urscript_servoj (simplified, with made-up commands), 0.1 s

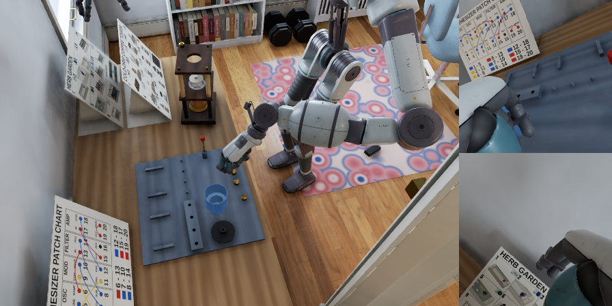R joints 93 45 -71 92 -121 78 -135, 817 -219 464, 0 0 -100, 100 0 0, 119, tips 21 -14 152, 30 130 154, 6 130 155. L joints 27 61 -43 117 19 -67 69, 573 346 95, 3 1 -100, -97 -25 -3, 16, tips 24 -33 133, 26 -84 135, 9 -54 93. Torso joints 558. Base. Camera 881 1011 1162, -24 -55 -80, -91 41 -1
right: servoj([1.6179, 0.7768, -1.2387, 1.6039, -2.1104, 1.3634, -2.3512])
right: rq_move(0)
right: set_thumb([0.021, -0.014, 0.152])
right: set_index([0.030, 0.130, 0.154])
right: set_middle([0.006, 0.130, 0.155])
left: servoj([0.4730, 1.0679, -0.7552, 2.0480, 0.3308, -1.1615, 1.1980])
left: rq_move(220)
left: set_thumb([0.024, -0.033, 0.133])
left: set_index([0.026, -0.084, 0.135])
left: set_middle([0.009, -0.054, 0.093])
set_torso([0.558])
set_base([0.000, 0.000, 0.0000])

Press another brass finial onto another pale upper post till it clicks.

right: servoj([1.6168, 0.7763, -1.2394, 1.6018, -2.1100, 1.3628, -2.3525])
left: servoj([0.4373, 1.0592, -0.7505, 1.9957, 0.2939, -1.1264, 1.2327])
left: set_thumb([0.025, -0.032, 0.133])
left: set_middle([0.009, -0.055, 0.092])
set_base([0.000, 0.000, -0.0002])
